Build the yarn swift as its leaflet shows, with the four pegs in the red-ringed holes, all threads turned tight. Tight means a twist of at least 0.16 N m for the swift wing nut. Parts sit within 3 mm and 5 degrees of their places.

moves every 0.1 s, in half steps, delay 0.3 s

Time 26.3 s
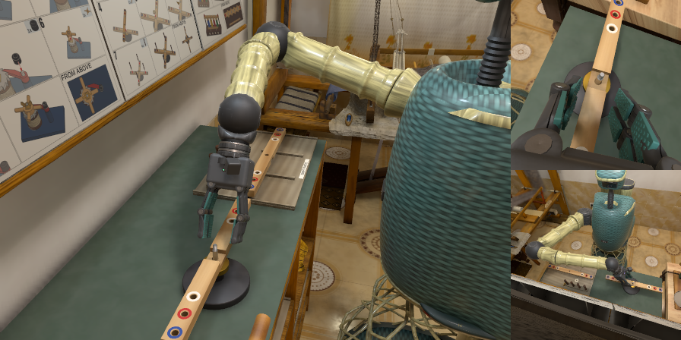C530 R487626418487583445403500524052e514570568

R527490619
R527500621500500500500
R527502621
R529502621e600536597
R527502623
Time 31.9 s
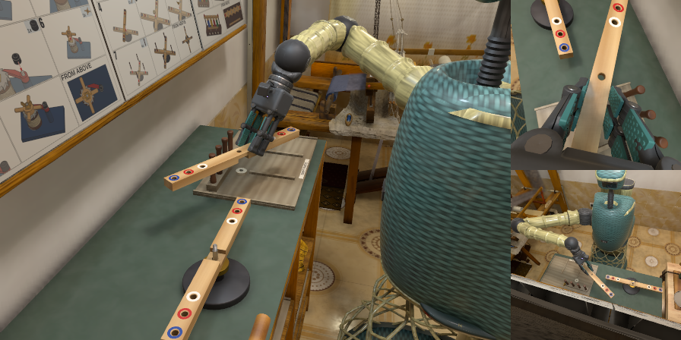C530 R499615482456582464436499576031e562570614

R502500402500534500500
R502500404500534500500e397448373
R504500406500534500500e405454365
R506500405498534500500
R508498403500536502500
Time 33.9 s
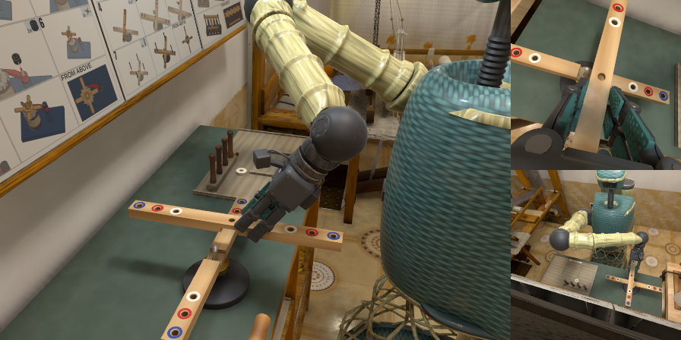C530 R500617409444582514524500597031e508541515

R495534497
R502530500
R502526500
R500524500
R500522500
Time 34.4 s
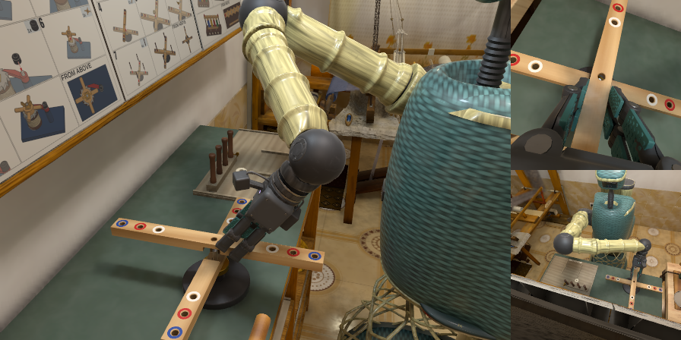C530 R494625405444582514523500597031e505545512

R498522500
R498518500
hold
hold
R498500502
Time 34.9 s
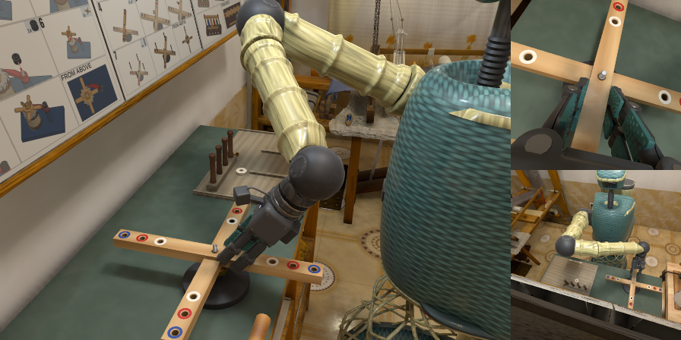C530 R495632405444582513523500597031e504548511

hold
R500500500500500500500
hold
hold
hold
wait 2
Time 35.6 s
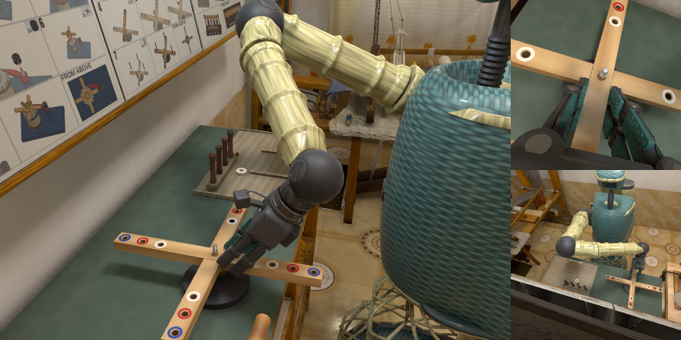C530 R495633405445582513523500597031e504548511

hold
hold
R500498500500500500517
R500500500
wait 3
R500482500
R498454502
R500428512500502500500
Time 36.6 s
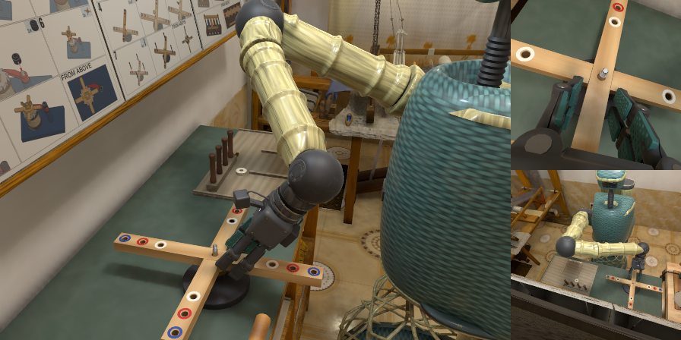C530 R495633405445582513523500597049e504548511

R501414524
R500430555
R500460596e526488605
R501488622e528504625
R500498630502502498500e536508634
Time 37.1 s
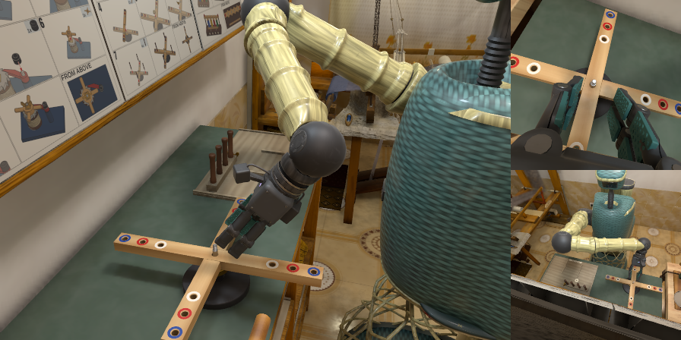C530 R494617409445582513524500597049e509539521

R502500630e543512632
R502502630502502498500
R502502630500502498500
R502502628e570524631
R502502628502502498500e577530628
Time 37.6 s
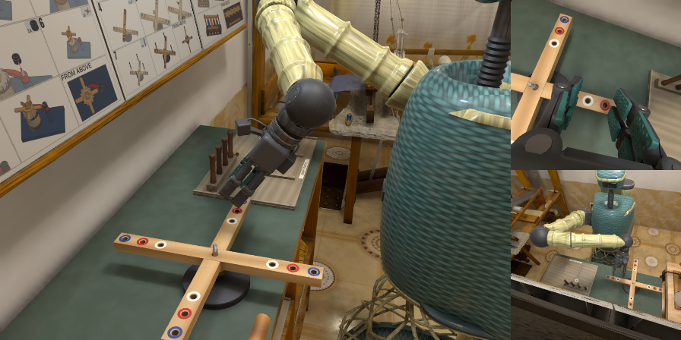C530 R494613442445583514524500597049e520542557

R502502630e589530624
R502500628e598532622
R502500628500502498500e605540614
R503504626e609544604
R501508626502502498500e614546595
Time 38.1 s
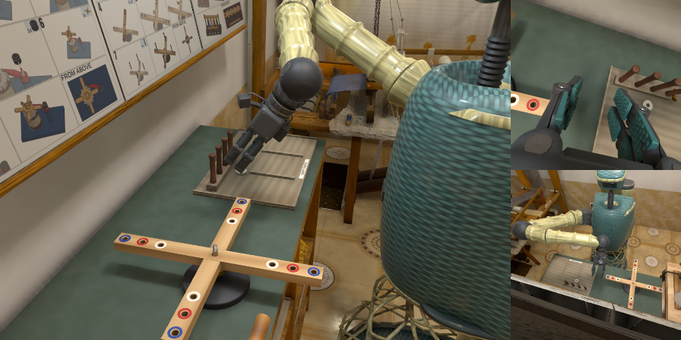C530 R494614478446583514525500597049e543550592

R502530607e596552577
R501560581e565558555
R501572547e533550533
R501564518e507536515
R500540502e494520503
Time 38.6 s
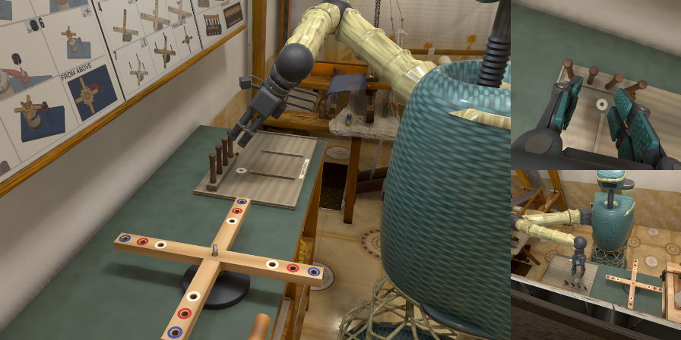C530 R494617508448584514526500597049e566561613

R500516498e494508499
hold
hold
hold
hold
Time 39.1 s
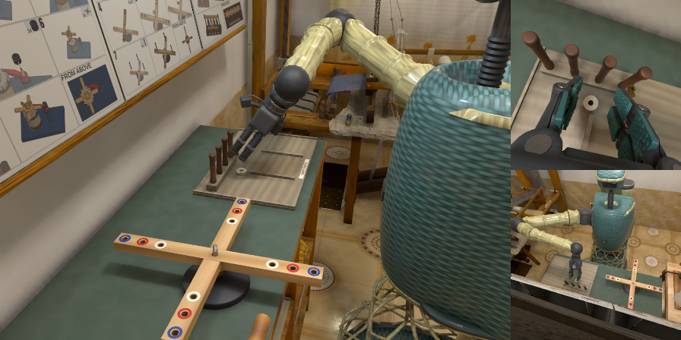C530 R494630514448584515526500597049e569570618

hold
R500498498
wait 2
R496502501500500500494
R485516505
R475530507
R481540506
R492542501
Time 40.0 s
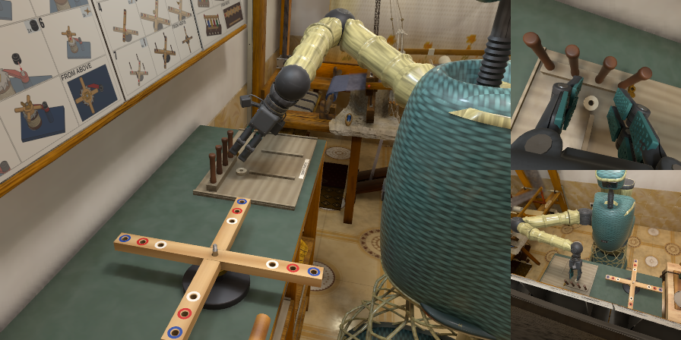C530 R493630514448584515526500597043e569570617

R500540500
R500536500
R500520500
hold
hold
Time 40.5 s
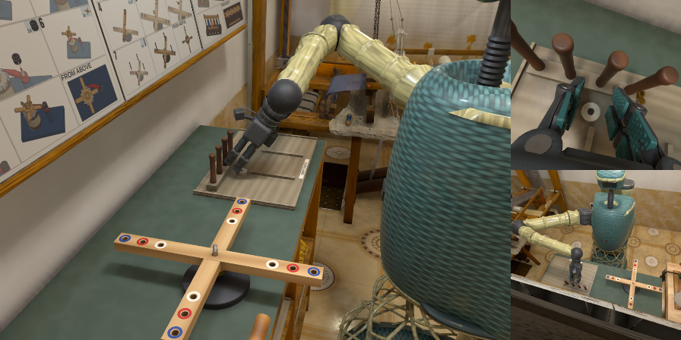C530 R490641515448584514526500597043e566576617

R500500498
R500500498500500500460
R500500500500500500460
R500500500500500500460
R500500500500500500470
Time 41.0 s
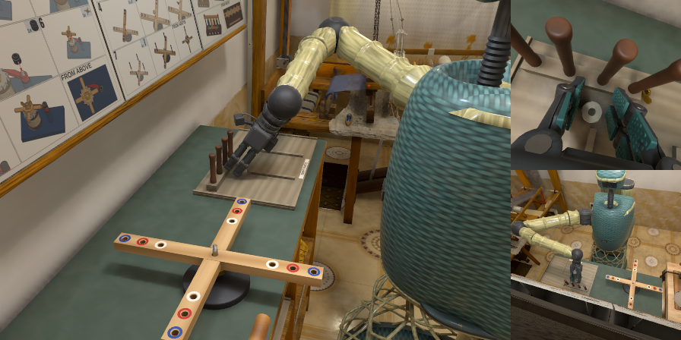C530 R490643515448584514526500597042e566576617

R502496498
R506472497e506492501
R511444496
R517418493
R519404484500498498500
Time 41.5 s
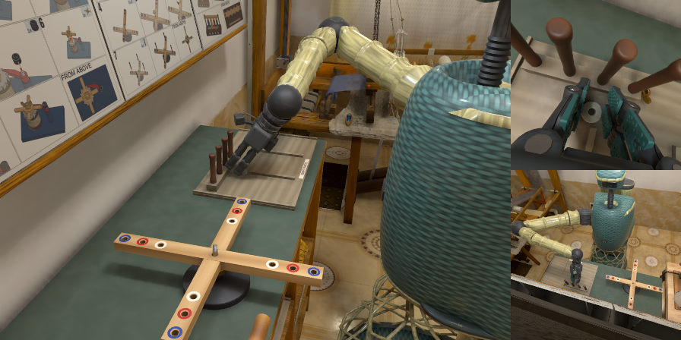C530 R491641515448584514526500597029e567575618

R515408461500492498500e495446483
R505422432500486500500e465450468
R494450403500480500500e434456451
R486478385500474500500e415466439
R483494377500472500500e405476430
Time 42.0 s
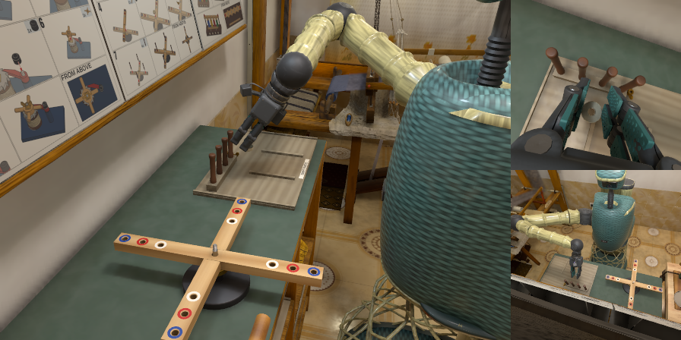C530 R495618507447584511521500598029e566562614

R483500375500470500500e407484428
R482500375498470500500e412488423
R483500377498472500500e418490424
R483500377498470502500e424490421
R483500377498470502500e427494418
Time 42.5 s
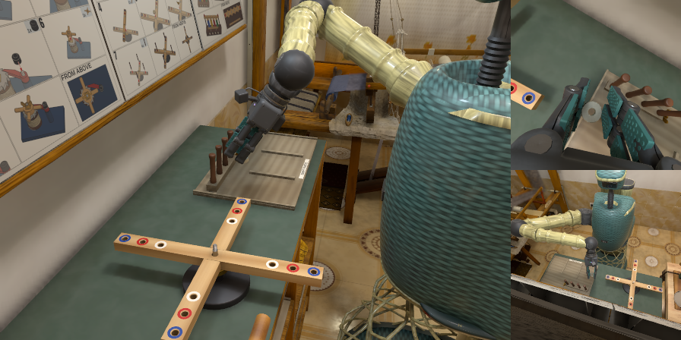C530 R491615474446584498496499600029e542554594

R483500377498472500500e429502416
R483502377498472500500e433506415
R482500375498470500500e439506412
R482500375498470502500e442508411
R483500377498470502500e447512412
